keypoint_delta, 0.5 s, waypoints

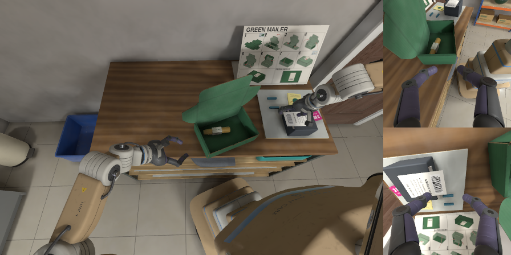R 445 665 381, 2 97 24, -99 -1 13, 64, tips 0 -41 146, 0 40 147. L -33 631 203, 72 62 31, 40 0 -92, 40, tips 0 29 146, 0 -28 147. Base. Camera 810, 0 91 42, 100 0 0

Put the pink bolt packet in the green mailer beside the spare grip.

R566506529498503437548502522t500500500i500500500 L500500500502500496499500504t500500500i500499500 B500500500
